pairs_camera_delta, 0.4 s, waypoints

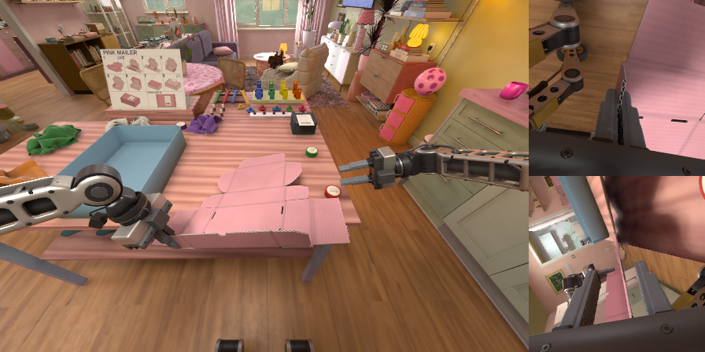R 235 -1 519, -93 19 30, 33 76 56, 40. L -230 164 444, 29 71 64, 12 -69 72, 2. Base. Head 0 45. Camera 1317, 0 -71 -71

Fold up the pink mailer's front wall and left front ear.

R: position x=-18 y=+5 z=+6 rotation rx=+0.0 ry=+0.1 rz=+0.0 | L: position x=+5 y=+11 z=-23 rotation rx=-1.0 ry=+3.2 rz=-2.5 grip=-2 | head pan=+0.1 tilt=+0.0
